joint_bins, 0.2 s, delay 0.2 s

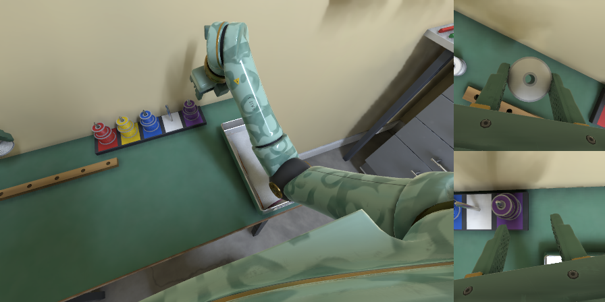R joints 41 -4 -13 102 134 132 135, 585 -131 135, 49 10 -87, 20 -98 0, 51. L joints 49 49 -30 94 72 -99 66, 602 409 126, 50 12 -86, 24 -97 0, 48. Torso joints 302. Base. Head -20 57. Camera 146 -24 523, 51 -19 -84, -35 -94 0

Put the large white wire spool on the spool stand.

128 133 130 133 127 134 125 125 133 120 121 136 129 119 136 87 128 128 128 128 128 128
